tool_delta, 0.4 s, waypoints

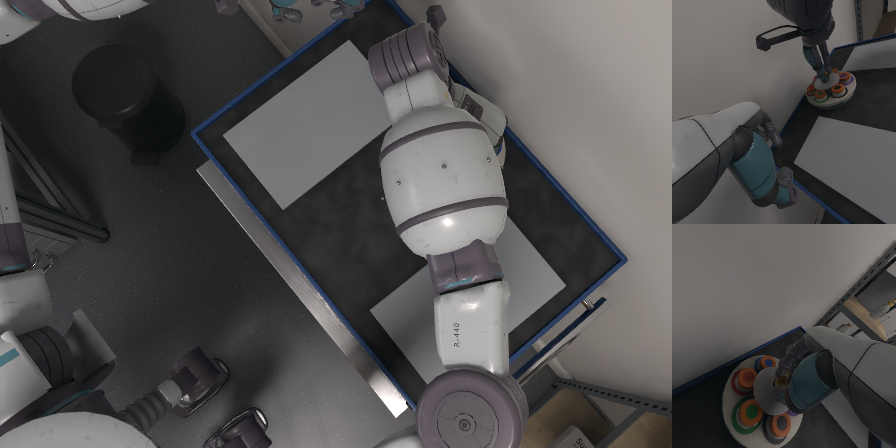R 208 938 301, 0 100 0, 90 0 -44, 12, tips 26 41 153, 34 76 154, 7 69 152. L -33 887 491, 0 100 1, -100 0 -7, 25, tips 24 -27 133, 25 -90 135, 9 -54 93. Base. Camera 1042, 0 99 17, 100 0 0

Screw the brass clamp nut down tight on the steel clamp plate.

R502501500500500514489t504529489i496481493m501494497 L500499500500500500499t500501500i501500500m500500500 B500500500
